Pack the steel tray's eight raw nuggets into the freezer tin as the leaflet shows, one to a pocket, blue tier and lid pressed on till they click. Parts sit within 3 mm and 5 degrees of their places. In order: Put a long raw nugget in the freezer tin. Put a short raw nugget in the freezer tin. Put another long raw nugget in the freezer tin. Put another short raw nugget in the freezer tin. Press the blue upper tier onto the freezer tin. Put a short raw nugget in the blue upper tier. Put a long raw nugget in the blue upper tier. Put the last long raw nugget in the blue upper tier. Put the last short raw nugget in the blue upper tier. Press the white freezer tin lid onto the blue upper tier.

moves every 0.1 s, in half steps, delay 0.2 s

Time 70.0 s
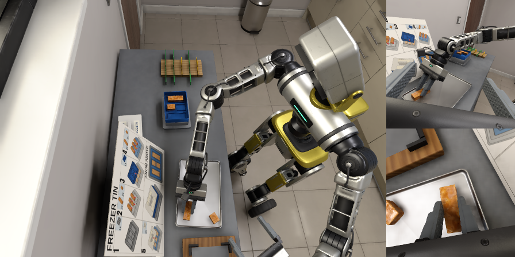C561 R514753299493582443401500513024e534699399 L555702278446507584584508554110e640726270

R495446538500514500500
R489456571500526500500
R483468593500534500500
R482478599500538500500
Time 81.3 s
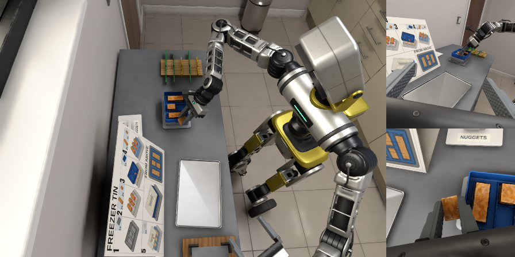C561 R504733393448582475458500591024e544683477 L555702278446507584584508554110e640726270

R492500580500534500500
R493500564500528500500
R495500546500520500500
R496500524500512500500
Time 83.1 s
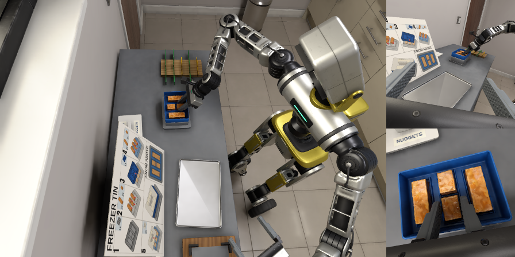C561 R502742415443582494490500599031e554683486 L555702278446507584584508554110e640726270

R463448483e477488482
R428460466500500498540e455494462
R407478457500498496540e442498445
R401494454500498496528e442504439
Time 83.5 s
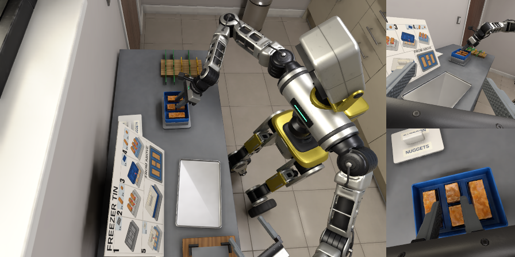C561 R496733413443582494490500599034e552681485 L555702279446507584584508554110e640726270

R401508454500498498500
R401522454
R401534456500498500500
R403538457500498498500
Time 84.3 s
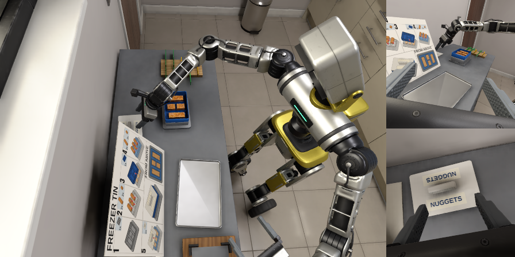C561 R451742392448585493487500599077e529688449 L555702278445507584584508554110e640726270

R473512488
hold
hold
hold
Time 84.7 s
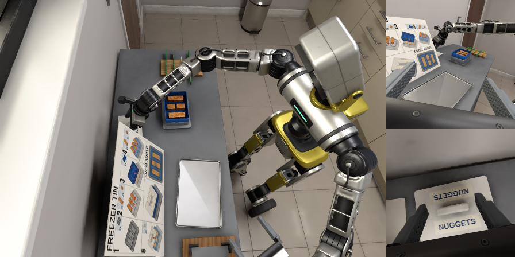C561 R444745389448585493486500599077e527689440 L555702278446507584584508554110e640726270

hold
R500526500
R500548500
R500546498
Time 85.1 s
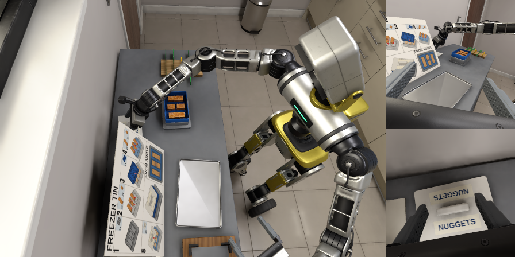C561 R444745389448585493486500599077e527689440 L555702278446507584584508554110e640726270

R500524500
R500510500
R500504500
hold
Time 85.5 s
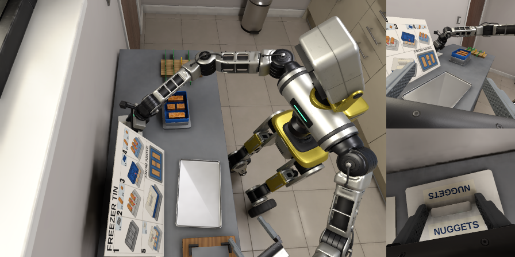C561 R444753389448585493486500599077e528693438 L555702278446507584584508554110e640726270

R500500500502500500460
R500500500500500500460
R500500500500500500460
R500500500500502500490
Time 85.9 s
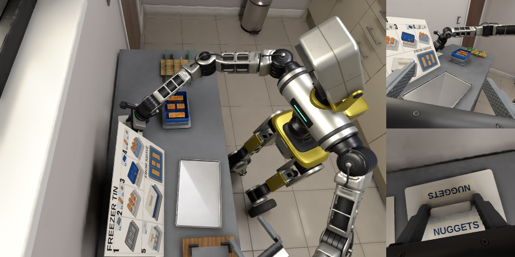C561 R444753389448585493486500599059e527693438 L555702278446507584584508554110e640726270

R500500500500502500490
R500500500500500500490
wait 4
R500476500
R504450502
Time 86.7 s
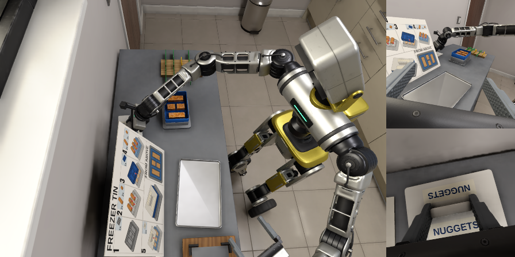C561 R444753389448585494487499599059e527693438 L555702278446507584584508554110e640726270

R516424505
R533416515e504458550
R558432526e514460573
R581456536500502500500e526474586
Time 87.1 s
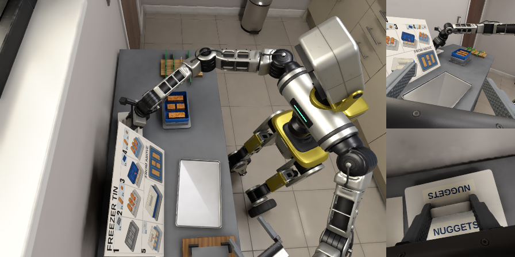C561 R446744389448585494487499599059e527689442 L555702278446507584584508554110e640726270

R593474541
R595482543
R597486543500502498500
R599488544
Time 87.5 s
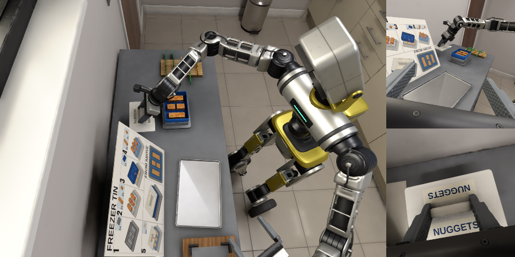C561 R462733396447584494487499599059e532683459 L555702278446507584584508554110e640726270

R599492544
R597498543500502498500
R597504543
R593506541
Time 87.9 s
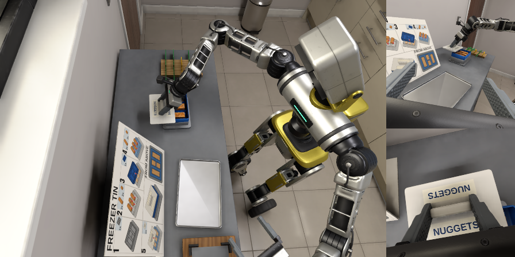C561 R483730406447585494488500599059e542682475 L555702278446507584584508554110e640726270

R576506534502502500500
R552506524
R527506510
R510502503
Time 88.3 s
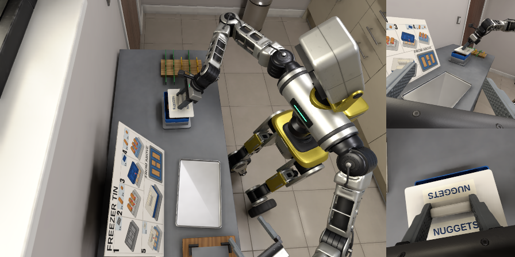C561 R504731415447585496490499599059e555680487 L555702278446507584584508554110e640726270

hold
hold
R480502498
R460504497
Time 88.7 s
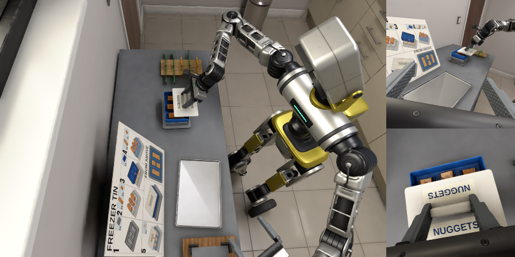C561 R506731416447585496490499599059e555680487 L555702278446507584584508554110e640726270

R452506494
R458506495498500500500
R476510498
R492516499500500500500e494496496
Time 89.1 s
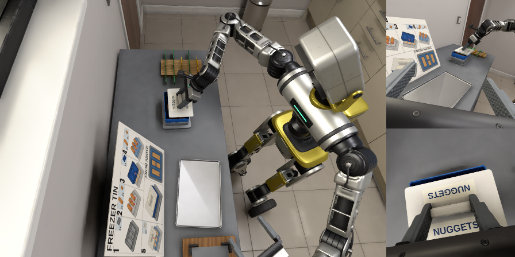C561 R498733415447585496490499599059e552681484 L555702278446507584584508554110e640726270

R500516500
R500514500
R502522502
R500528500
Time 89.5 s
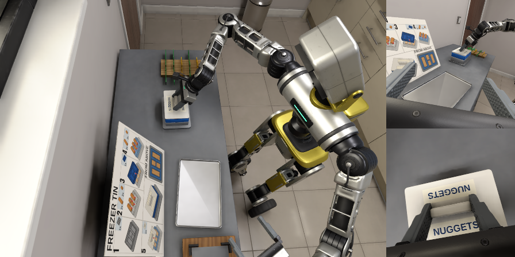C561 R496736415447585495490499599059e551681484 L555702278446507584584508554110e640726270

R500530500
hold
hold
hold
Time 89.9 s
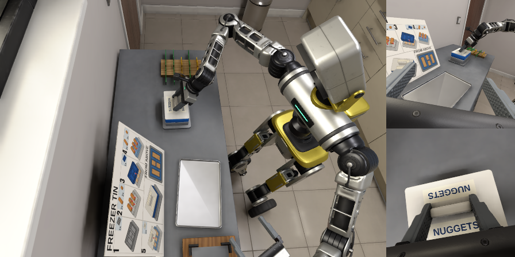C561 R496736415446584495490499599059e551681484 L556702278446507584584508554110e640726270

R500520500
R500510500
R500502500
R500494500
R500492500
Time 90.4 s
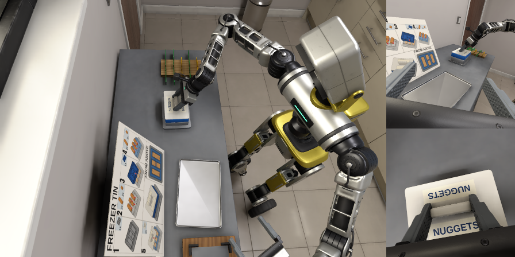C561 R496736415446584495490499599059e551681484 L555702278446507584584508554110e640726270

hold
hold
R500494500500500500521
hold
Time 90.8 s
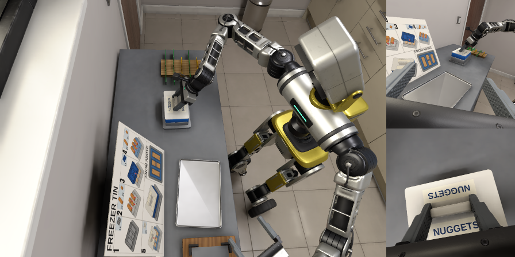C561 R496736415447585495490500599059e551681484 L555702278446507584584508554110e640726270

R504496500
hold
R502500500
R504482500
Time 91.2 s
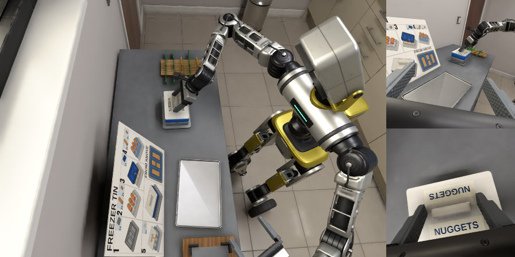C561 R496735415447585495490500599080e552681484 L555702278446507584584508554110e640726270

R510460501
R520438504
R530422504
R540418505
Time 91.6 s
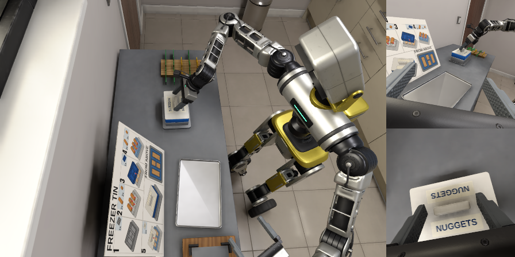C561 R497731415447585495490500599080e552680485 L555702278446507584584508554110e640726270

R544422505
R536440505
R526460502
R512480501
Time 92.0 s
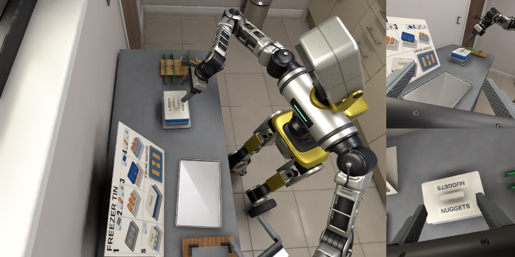C561 R505713416447585495490500599080e555677487 L555702278446507584584508554110e640726270

R504494500
R500500500
hold
hold
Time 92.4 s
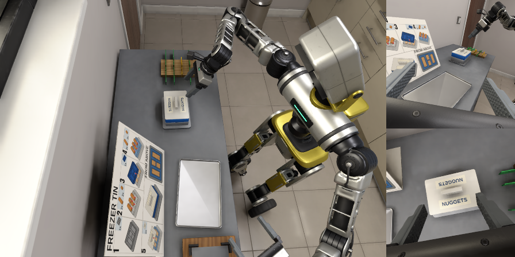C561 R508708416447585495490500599080e555676487 L555702278446507584584508554110e640726270

hold
hold
hold
hold
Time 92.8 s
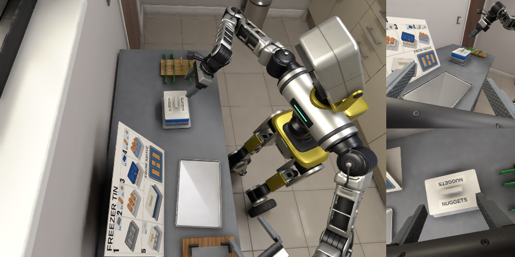C561 R508708416447585495490500599080e555676487 L555702278446507584584508554110e640726270

hold
hold
hold
hold
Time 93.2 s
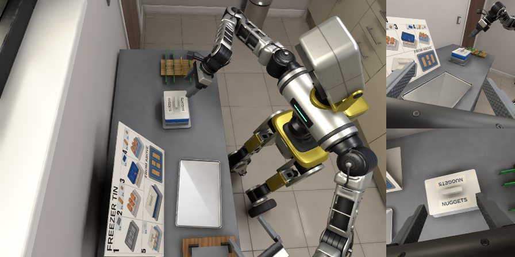C561 R508708416447585495490500599080e555676487 L555702278446507584584508554110e640726270

done
